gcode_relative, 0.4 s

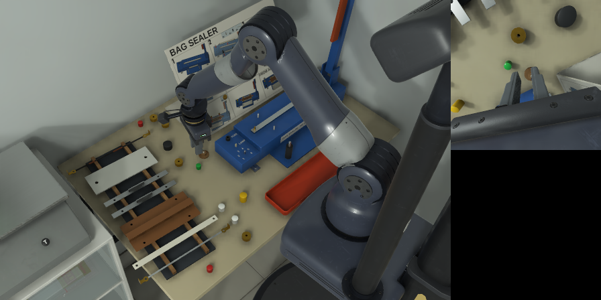R 546 64 56, 0 0 -100, 94 -35 0, 20. Base. Camera -176 714 1185, 44 -47 -76, -73 -68 0

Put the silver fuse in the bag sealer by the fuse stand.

G91 G1 X-0.9 Y-7.9 Z0.2
